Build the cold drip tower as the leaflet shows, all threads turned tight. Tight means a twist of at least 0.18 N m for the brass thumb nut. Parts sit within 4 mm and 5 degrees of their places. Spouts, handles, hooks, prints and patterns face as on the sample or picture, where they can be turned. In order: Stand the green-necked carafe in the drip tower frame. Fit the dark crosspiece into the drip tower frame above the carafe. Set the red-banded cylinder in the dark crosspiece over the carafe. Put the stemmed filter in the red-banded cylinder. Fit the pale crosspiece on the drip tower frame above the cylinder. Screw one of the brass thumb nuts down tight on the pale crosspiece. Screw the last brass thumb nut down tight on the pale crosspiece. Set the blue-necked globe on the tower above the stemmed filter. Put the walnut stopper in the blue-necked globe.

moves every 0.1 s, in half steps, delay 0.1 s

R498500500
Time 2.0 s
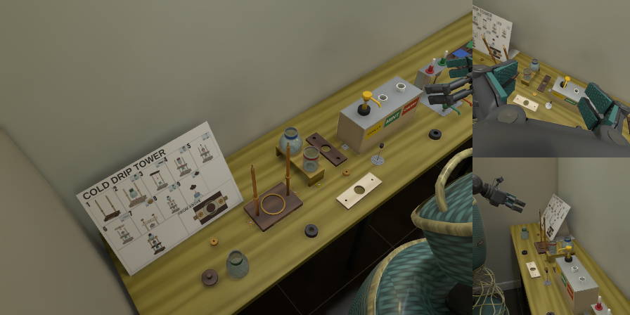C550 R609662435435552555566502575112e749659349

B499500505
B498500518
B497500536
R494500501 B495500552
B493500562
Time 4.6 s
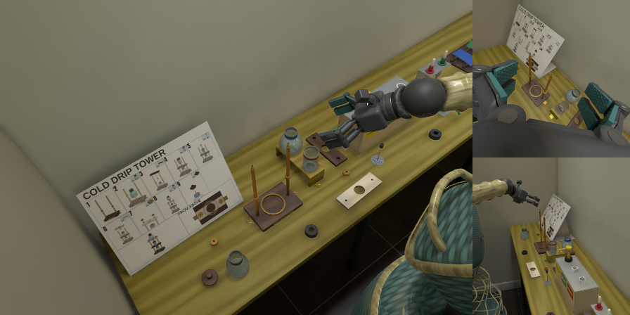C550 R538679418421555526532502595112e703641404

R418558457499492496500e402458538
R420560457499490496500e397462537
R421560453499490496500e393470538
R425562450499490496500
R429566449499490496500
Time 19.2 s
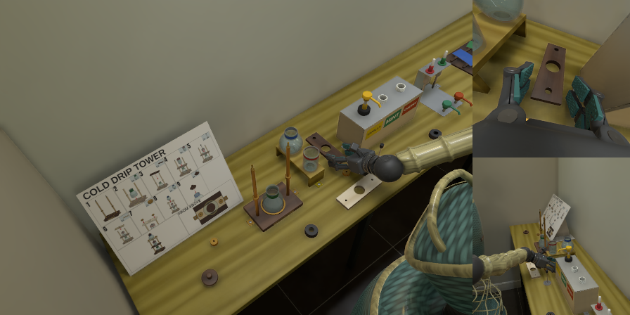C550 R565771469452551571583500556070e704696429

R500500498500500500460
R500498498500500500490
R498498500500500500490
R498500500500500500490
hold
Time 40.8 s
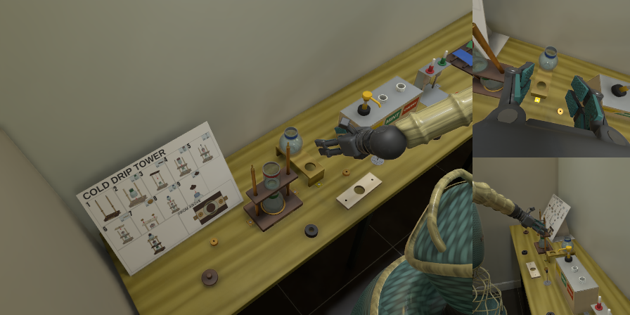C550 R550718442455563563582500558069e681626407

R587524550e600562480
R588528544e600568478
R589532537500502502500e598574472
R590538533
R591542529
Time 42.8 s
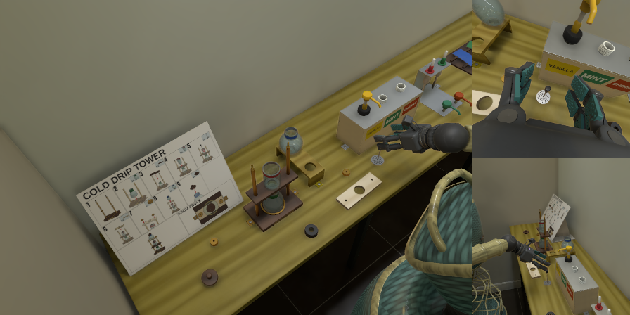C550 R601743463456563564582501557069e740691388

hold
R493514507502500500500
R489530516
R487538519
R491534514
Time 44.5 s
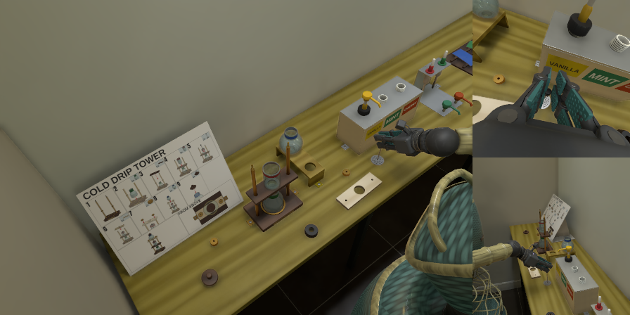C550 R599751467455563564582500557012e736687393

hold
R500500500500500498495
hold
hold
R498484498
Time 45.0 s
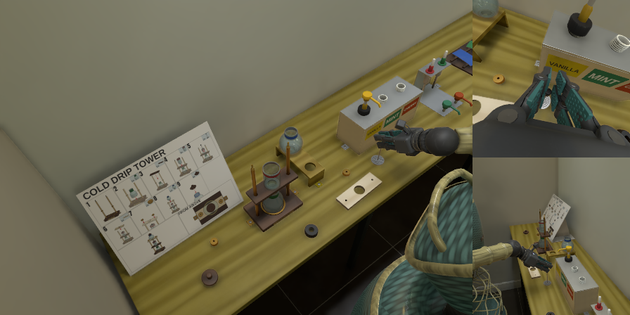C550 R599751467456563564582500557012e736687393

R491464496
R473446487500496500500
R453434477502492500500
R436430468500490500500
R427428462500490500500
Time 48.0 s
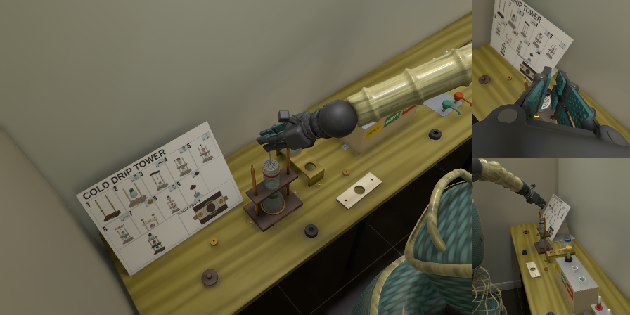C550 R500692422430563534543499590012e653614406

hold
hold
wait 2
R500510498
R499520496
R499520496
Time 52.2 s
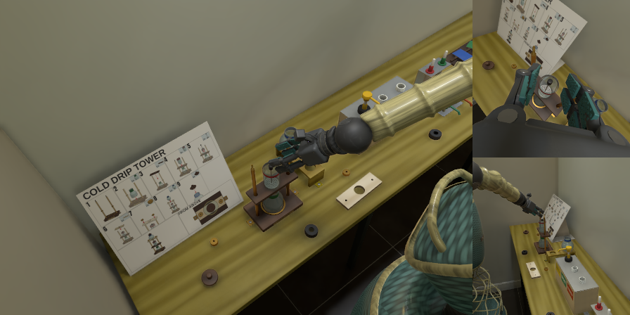C550 R510705417427563526534500594050e660620411

R550504494500468502500
R558520505499470504500
R564532514499474506500
R572544522501478504500e603618545
R574552524501480504500e604638542
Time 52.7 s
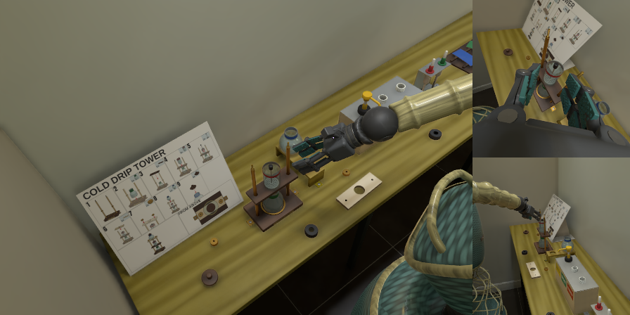C550 R526709417420560506508500600050e682630410

R572554522501480504500e606658538
R573556526501478504500e601664525
R576558532501478504500
R576560532499478504500
R575560530498476502500
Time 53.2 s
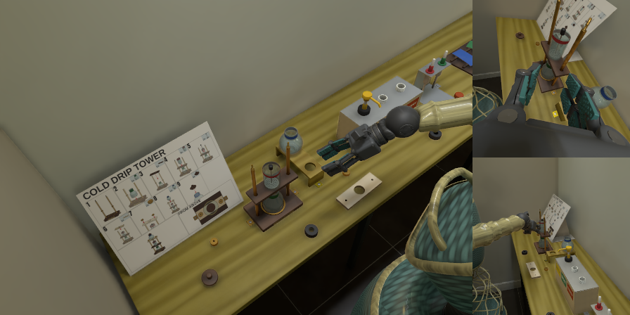C550 R546724425418557491489500599050e709670418

R578562531500472502500
R580564533501470504500
R580566535499470504500
R578568533498470502500
R576568534500468502500
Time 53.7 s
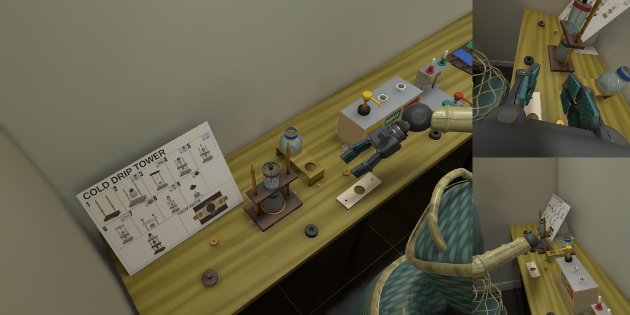C550 R569742434421554469464501593050e725698411

R574568532500468502500
R564566526500472502500
R551560520500476500500
R531546512500482500500
R513532504500490498500
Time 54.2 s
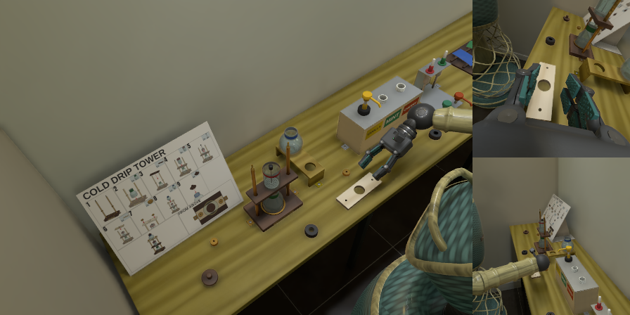C550 R586759441430551450442500581050e728706409

R502518498
R498510498502498498500
hold
hold
hold
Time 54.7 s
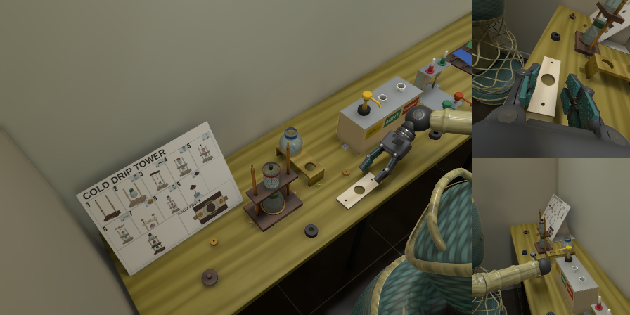C550 R587763441432552448439501579050e726707410

R498498500500500500522
hold
hold
R500500498
hold
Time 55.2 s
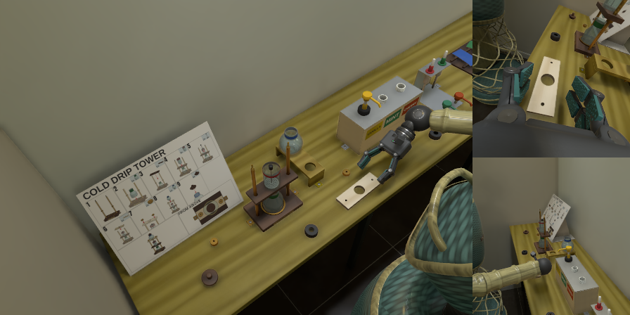C550 R587763441432552448439501579072e726707410

R497506496
R493516493
R488528490
R485536489
R485534489
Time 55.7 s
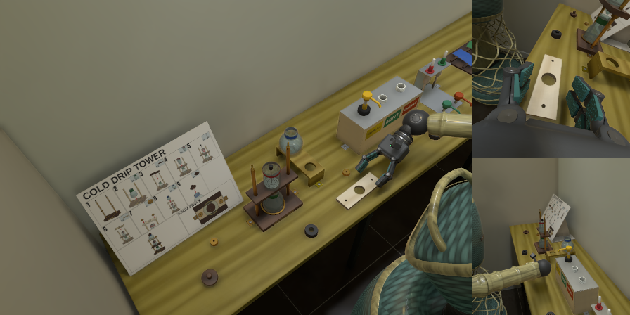C550 R585767440432552448439501579072e725708411

R487528488
R490516492
R495506497
hold
hold
R500498498500498502460
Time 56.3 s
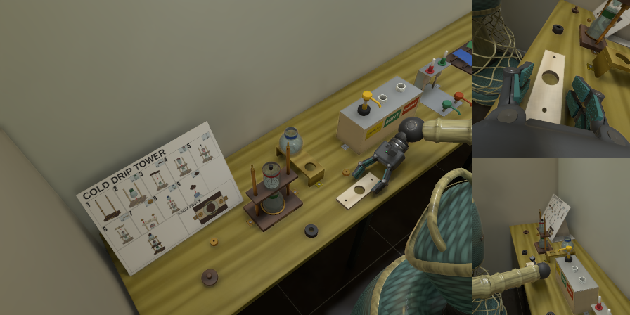C550 R583772438432552448439500579072e724709413

R500498498500498502460
R500500500500500500460
R498500500500500500460
R498500500500500500490
R500500500500500498490
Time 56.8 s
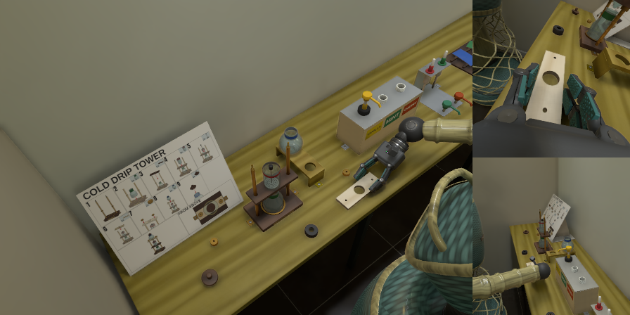C550 R583772438432551447439500579054e724709413

R500500500500500500490
hold
hold
hold
hold
R498482498
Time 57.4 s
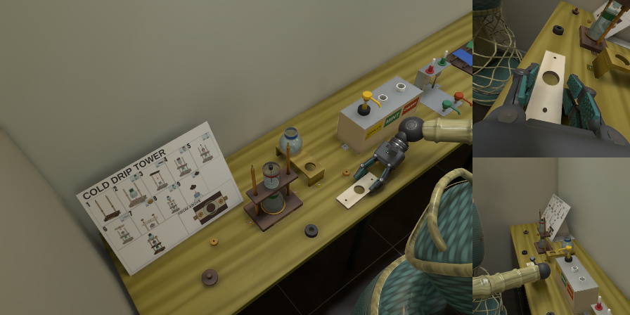C550 R583772438432551447439500579054e723709413

R493462497
R480438494
R467420488
R456410486
R450406486500502500500
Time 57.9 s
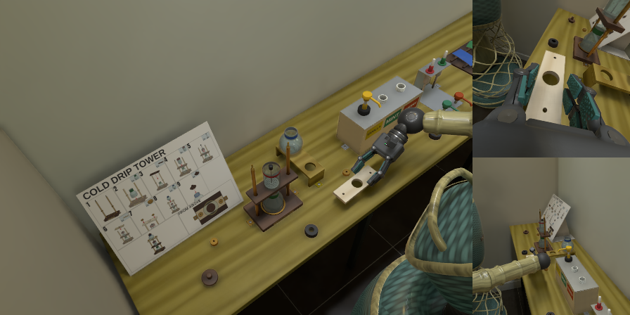C550 R578758436432552447439500579054e723706414

R448404484
R446404484
R446406486
R446408486
R448406486
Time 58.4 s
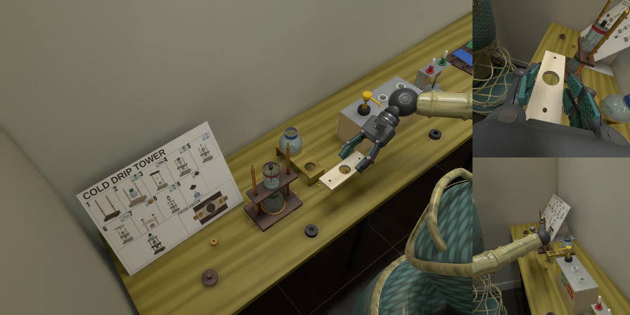C550 R564732433432552448439500580054e716696419

R450404486500502500500
R451404487
R450406494498502502500
R445412503498502502500
R438422508e447466529
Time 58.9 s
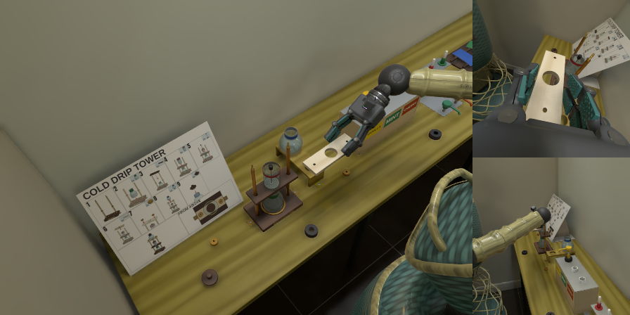C550 R551707430431552449440500580054e706684425

R424436519500502500500e432496546
R413452526500504502500e423508552
R416472529e425504546
R427484525500504502500e435514540
R448496516e453522530
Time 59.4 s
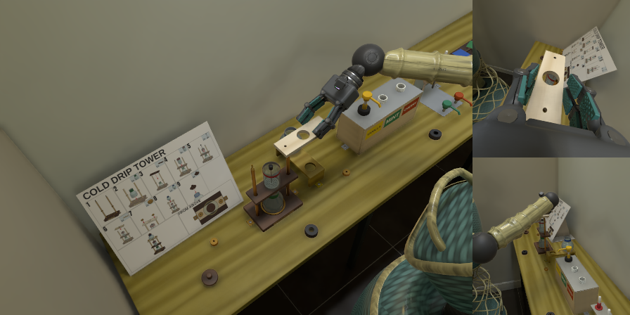C550 R530693436430552450442500581054e688680436

R469508510e475512515
R489510504
R496506501
hold
R500502500
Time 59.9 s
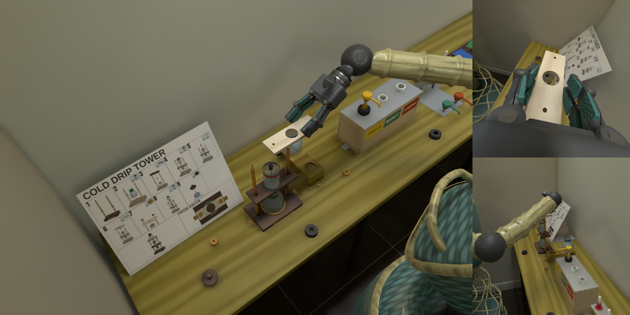C550 R524694438429551451443499582054e681683440

hold
R500500500
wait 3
R483502487
R462506473498500500500
R440512457
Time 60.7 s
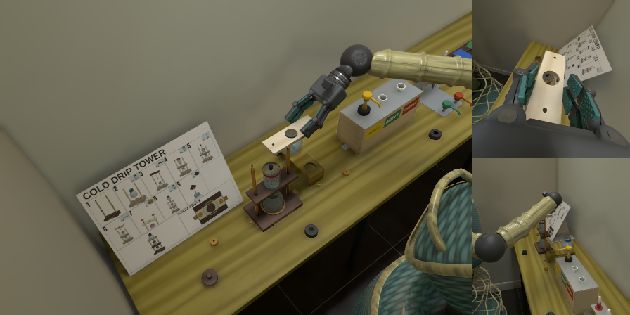C550 R523695437429551451443499582054e680683441

R431514449
R443514458
R462512473
R483512487
R495510495
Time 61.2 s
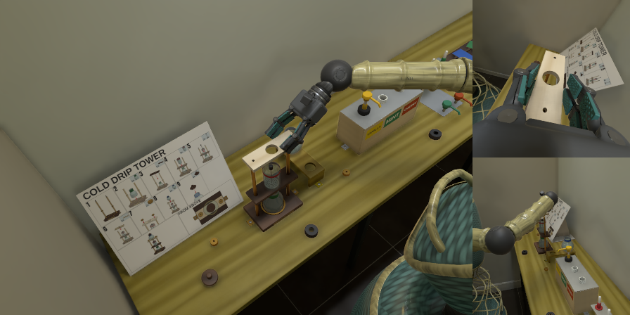C550 R509698427430551451443500582054e668680444

R500506498
hold
hold
hold
R500510500
R500520500
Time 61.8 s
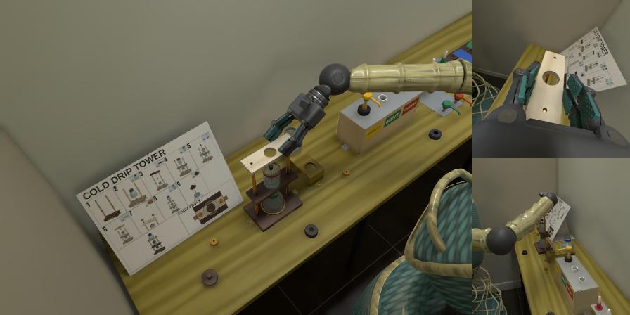C550 R508700426429551451443500582054e668681445

R500522500
R500514500
R500506500
hold
hold
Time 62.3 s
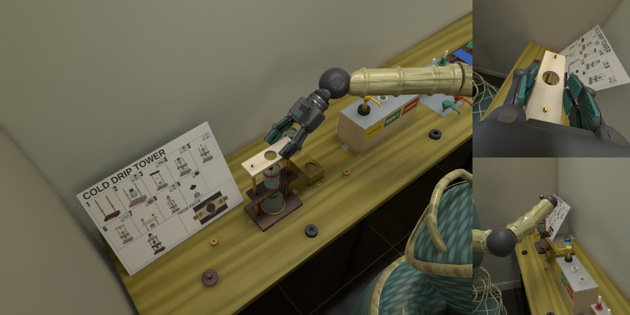C550 R508704426429551451443500582054e668683445

R498500500500500500500
hold
hold
R500500500
R500500500500500500519
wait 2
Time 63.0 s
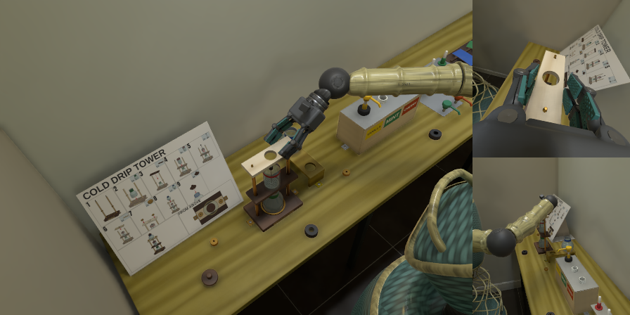C550 R508704426429551451443500582059e668683445

hold
hold
hold
R509492506
R519482513
R512476508501500496500
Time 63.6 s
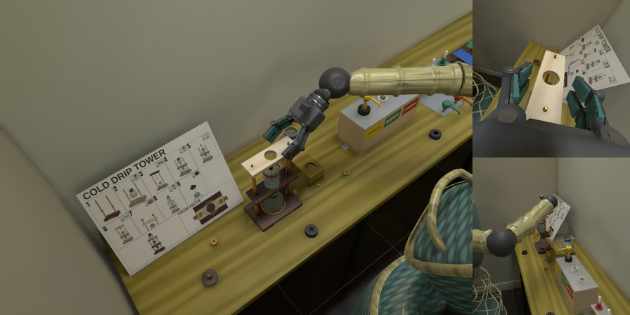C550 R509703427429551451443500582073e669683445

R493476495504500491500
R458478472509504486500
R434480454515506481500
R417484443516508476500
R411490440515508474500e389380475
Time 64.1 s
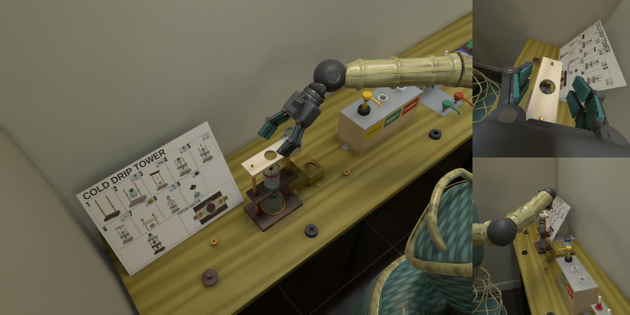C550 R503697423434560456445500583073e661671444

R409498441515510474500e381384467
R409506441515510474500e378396459
R411522444516510476500e375410456
R416538449514512479500e378424453
R426558456512512479500e383442454
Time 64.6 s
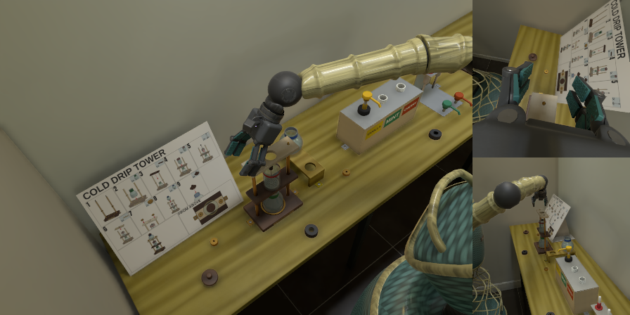C550 R479698407447579470452501588073e629643435

R435578462510510480500e385460458
R447590470510510480500e392472460
R456598476510508478500e394482462
R465600478511506475500
R467602480511506475500
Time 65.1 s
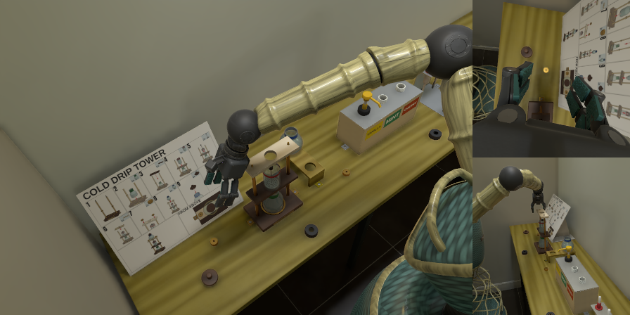C550 R463718398462591483460501592073e598632423

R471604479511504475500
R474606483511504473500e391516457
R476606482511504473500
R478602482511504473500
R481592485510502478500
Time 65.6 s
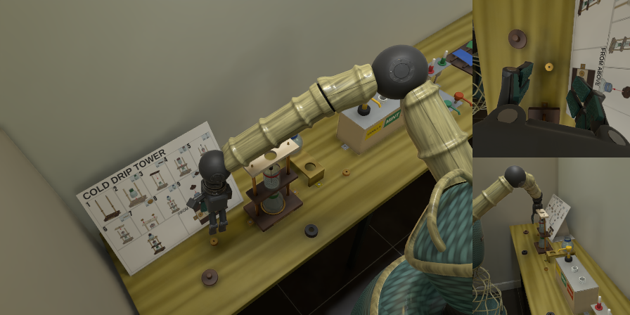C550 R455747393485599493464501593073e569636413

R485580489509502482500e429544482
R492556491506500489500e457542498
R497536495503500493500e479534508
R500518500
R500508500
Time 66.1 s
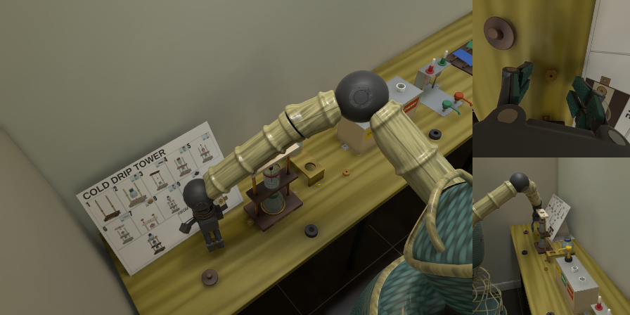C550 R451766390500600500465501594073e553648409

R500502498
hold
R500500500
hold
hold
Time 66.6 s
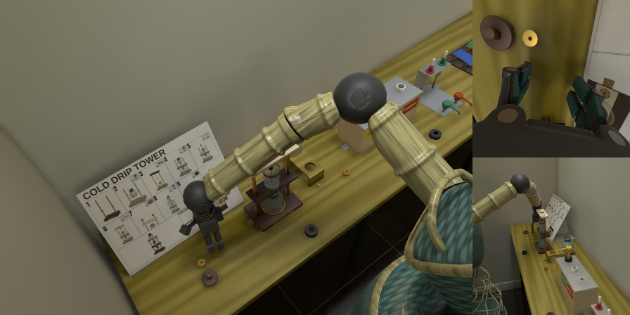C550 R451767390500600500466500594073e553648410

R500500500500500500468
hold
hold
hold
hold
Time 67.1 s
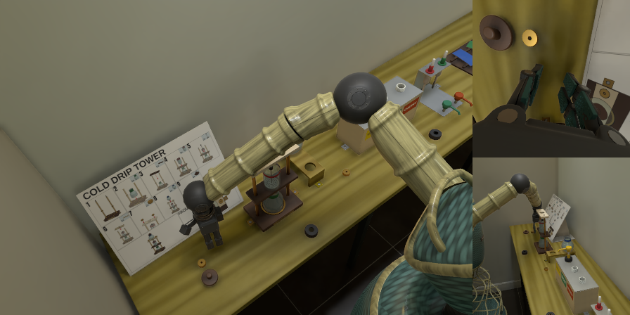C550 R451767390500600500466500594042e553648410

hold
R494498489
R486498472
R478498453e479508486
R472496440e474522493
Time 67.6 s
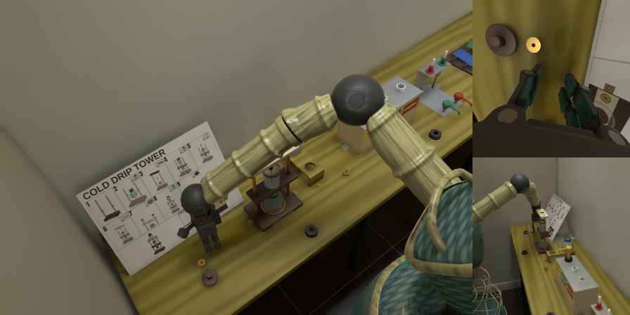C550 R449767386500600500465500594041e551649408

R475504446e474522493
R483518465500500502500e478516490
R491528484
R496534493e489526506
R500530498500500500500e493530514
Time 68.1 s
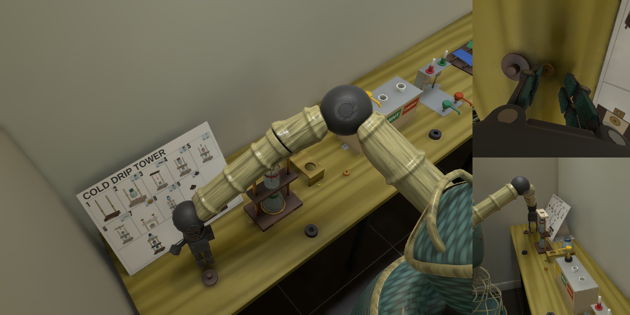C550 R445771376500600500466500594041e545653406

hold
R500504500
hold
hold
R500500502
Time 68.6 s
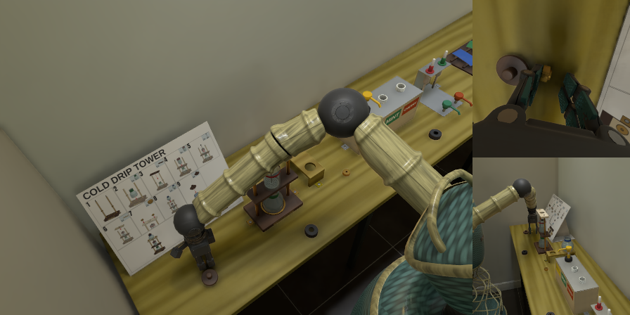C550 R445774376500600500466500594041e544657408

hold
hold
hold
R502500500
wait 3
R500492500
R500484500
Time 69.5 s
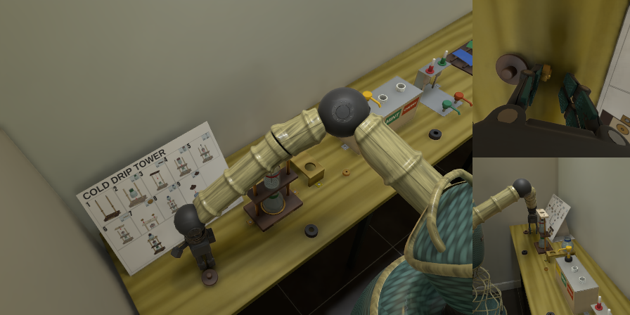C550 R445774376500600500466500594041e544657408

R498482502
R497488507
R496492509
R498492509
R498492509
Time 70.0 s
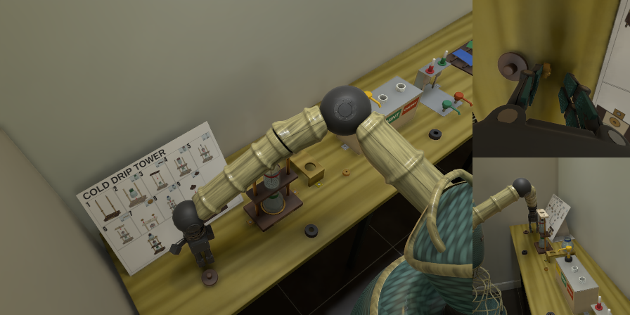C550 R444770377500600500465500594041e546656408

R498494509
R497496507
R497498505
R498498502
hold
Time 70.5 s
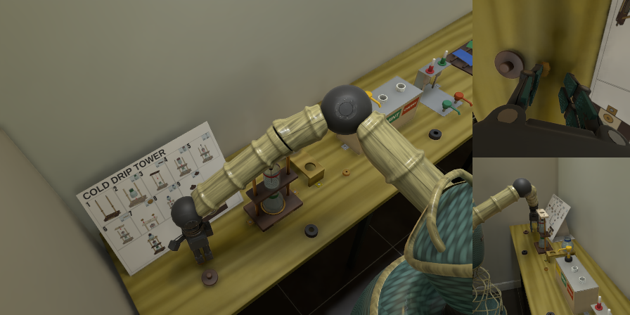C550 R444769379500600500466500594041e546656409

hold
hold
hold
hold
hold
R493502495
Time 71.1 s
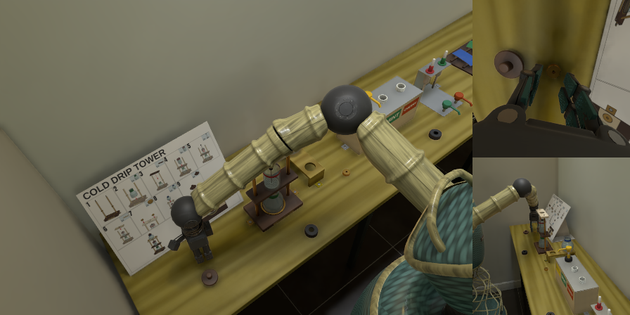C550 R444769379500600500466500594041e546656409

R484504491
R484510489
R488516492
R495520497
R498518500e498522513
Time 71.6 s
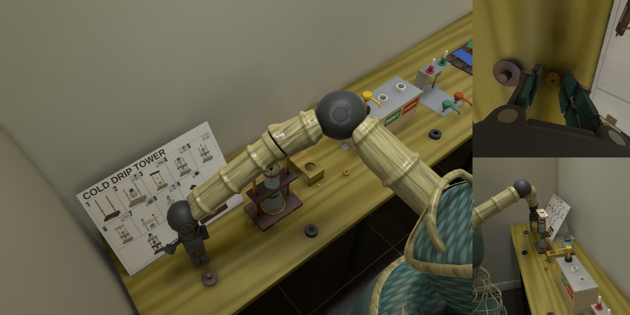C550 R440772378500600500466500594041e543658407

R500510500
hold
hold
R500500500
hold
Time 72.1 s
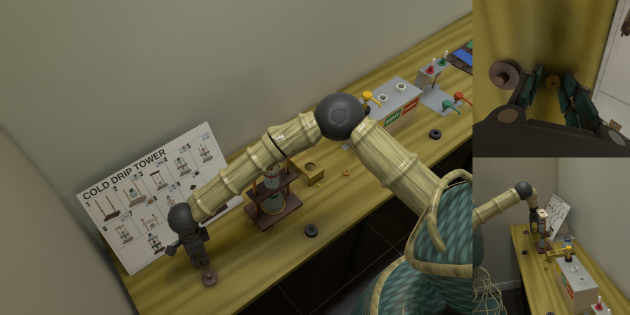C550 R440773378500600500466500594041e543661409

hold
R500500500500500500474
hold
hold
hold
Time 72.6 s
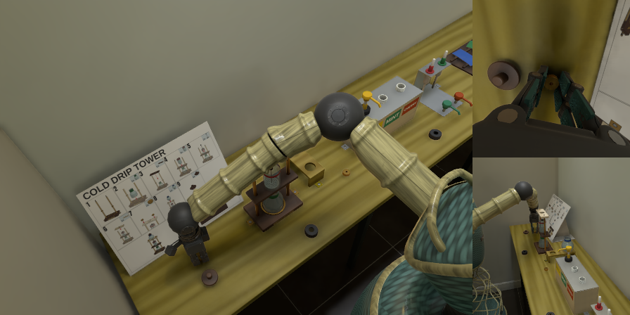C550 R440774378500600500466500594024e543662409

hold
hold
R502482500
R504462501
R516438511
R528422519
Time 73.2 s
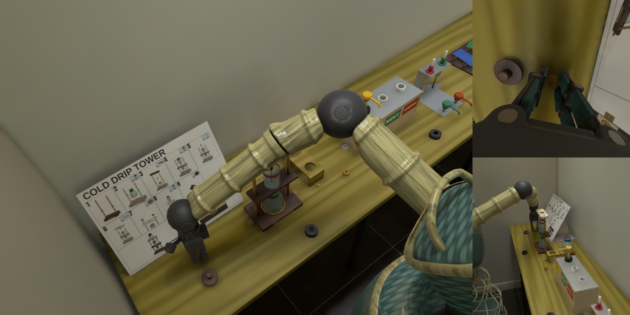C550 R441768378500600500466500594024e544659409

R536410525
R540406529e560448514
R541404531e561446510
R543404530e563450510
R543404530e563454510
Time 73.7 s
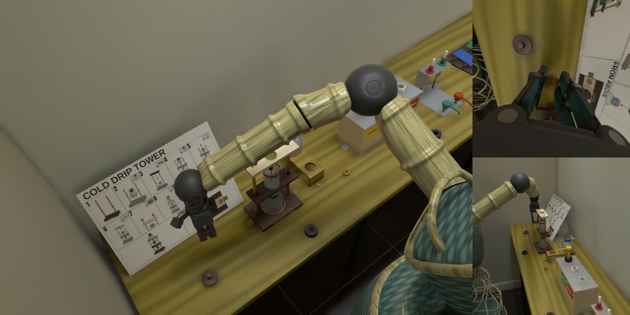C550 R451744386499600500466499594024e559646413

R543402530e563458510
R541402531e560460506
R541404531e558462503
R540404529e557464501
R543404530e557468501
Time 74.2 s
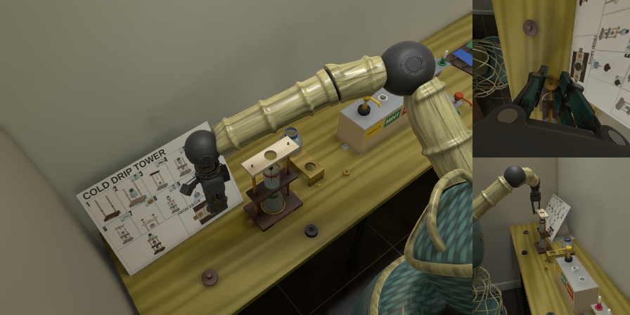C550 R463718394499600500466499594024e576634415

R548410535e562470502
R555420540e567474507
R569440547e576482513
R576458552e581488518
R574478553498500498500e577496519
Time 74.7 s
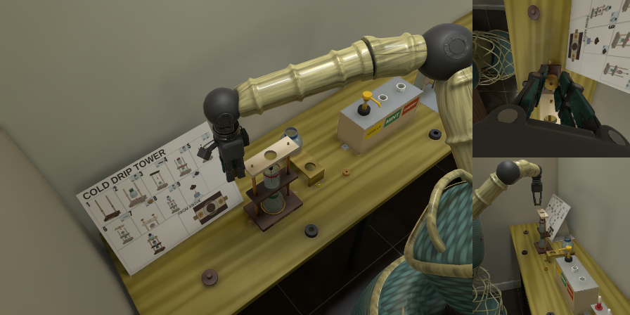C550 R478697405499600500466499594024e595627417

R566494544e565502518
R545506530
R526508517
R510508508
R503506504
